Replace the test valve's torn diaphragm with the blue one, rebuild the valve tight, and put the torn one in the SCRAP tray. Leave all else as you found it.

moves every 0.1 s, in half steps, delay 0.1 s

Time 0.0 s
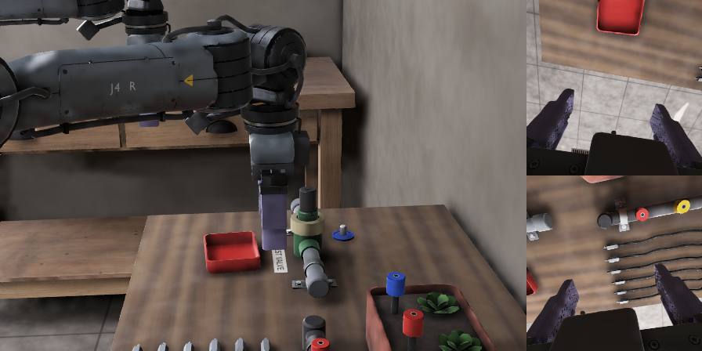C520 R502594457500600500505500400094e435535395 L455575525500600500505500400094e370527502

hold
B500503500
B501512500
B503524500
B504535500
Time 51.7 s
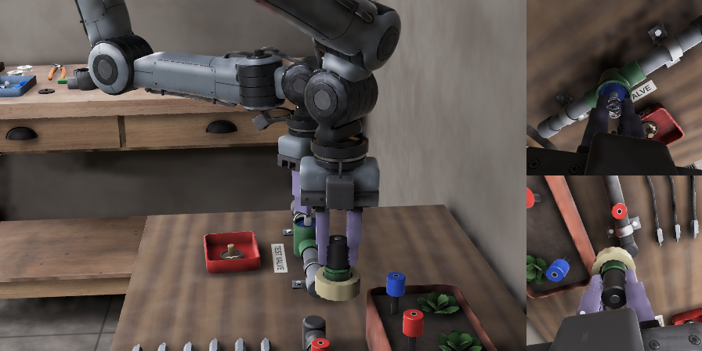C520 R523606458500600500400500506027e486503405 L517619529500600500432500427017e436562569

L500520500
L500512500
hold
L500502500
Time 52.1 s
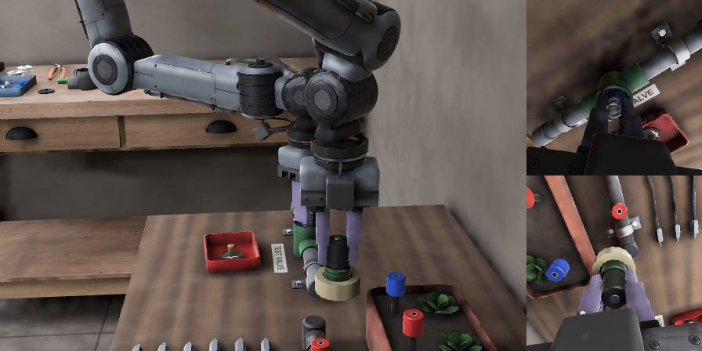C520 R523606458500600500400500506027e486503405 L517623529500600500432500427017e436562569

hold
L500502500500500500515
hold
hold
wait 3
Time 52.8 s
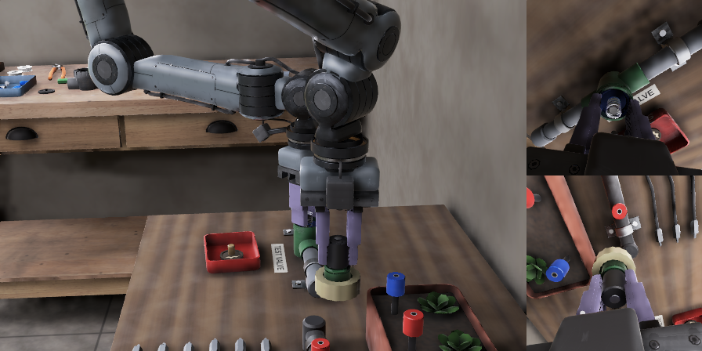C520 R523606458500600500400500506027e486503405 L517623529500600500432500427032e436562569

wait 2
R498500528500496500500 L500482498
R495500559500494500500 L500466504
R493500585500490500500 L499462532
R492500599500488500500 L493464559500500500538
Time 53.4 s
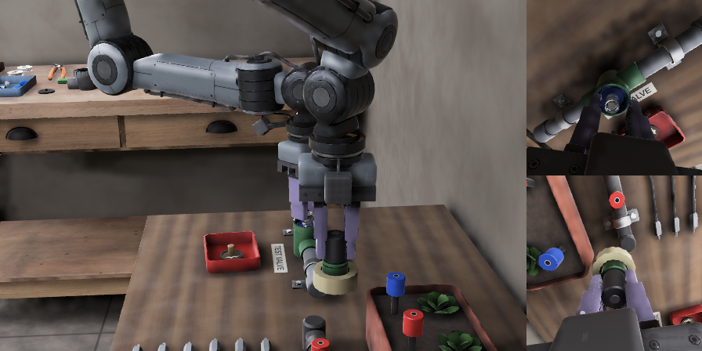C520 R522606465500600500400500504027e489504408 L517619529500600500432500427032e436562569

R490502607500488500500 L486476577500496500500
R490502607500488500500 L485488589500490500500
R490500605500488500500 L483496594500480502500
R490500605500488498500 L483498592500472502500
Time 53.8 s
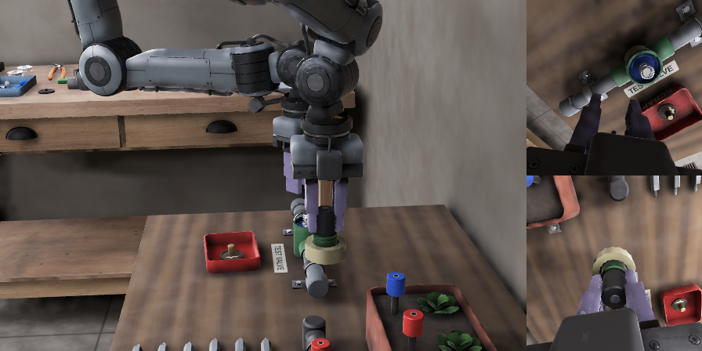C520 R521607487500600500400500495027e497507425 L515613545500600500434500424036e429564575

R490500607500486498500 L483500592502468500500
R490500605500486500500 L483502592502466500500
R492500603500488500500 L485502591500466500500
R492500599500488500500 L485502589500468500500
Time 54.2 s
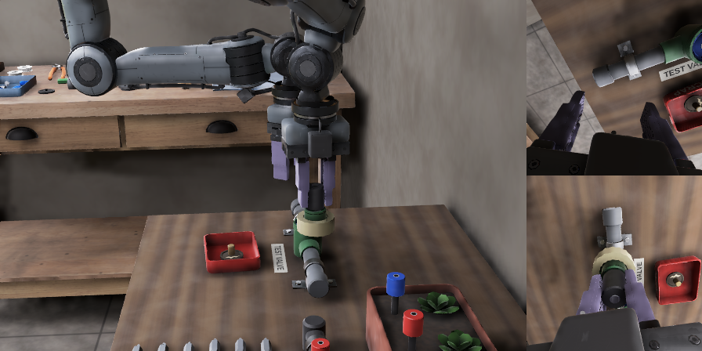C520 R519607511500600500401500485027e501510445 L511613566500600500454500411070e422565580

R492500581500490500500 L485500587500468500500
R494500557500494500500 L485502583502470500500
R498500526 L489502563502476500500e493500515
L492500545500482500500e497500512
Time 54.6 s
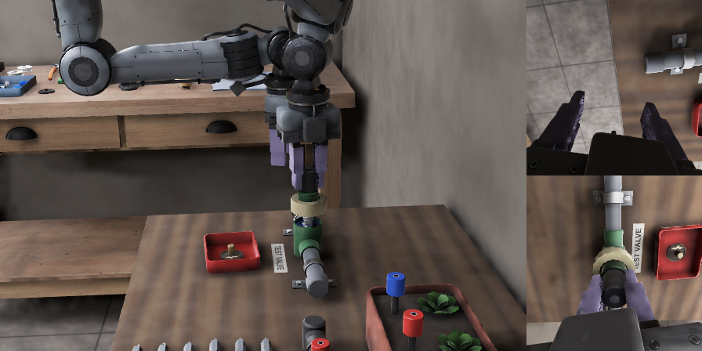C520 R517607529500600500402500478027e501511463 L508614585500600500477500403070e418565581

L496500522
R500498500
L500500500
hold
